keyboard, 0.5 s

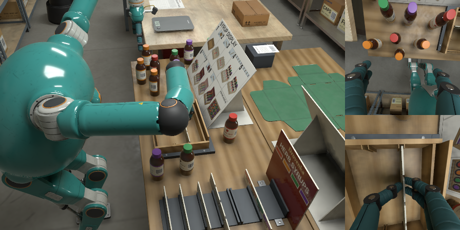R 49 814 884, 13 99 7, 98 -14 16, 0, tips 0 -8 145, 12 9 147, -12 9 147. L -134 621 1163, 0 100 0, 17 0 -99, 126, tips 0 75 145, 12 -74 147, -12 -74 147. Base. Camera 856, 1 67 74, 100 -1 0

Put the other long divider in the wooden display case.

R> d1 r59 s6 z13 thumb 0 -6 0 index 0 6 0 middle 0 6 0
